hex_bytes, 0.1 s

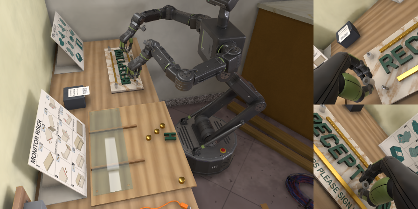R -192 891 1618, 0 100 0, -84 0 -54, 12, tips 15 33 124, 24 59 125, 6 61 125, -10 43 56, -22 42 51. L -119 887 1298, 0 100 0, 97 0 23, 11, tips 14 -33 124, 24 -58 125, 6 -59 125, -10 -43 55, -22 -42 50. Base. Camera 984, 1 65 76, 100 -1 0

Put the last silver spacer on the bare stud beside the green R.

800800800800800800FFF800800800800800800800800800800800800800800800800800800800800800FFF8008008008008008008008008008008008008008008008007917FE
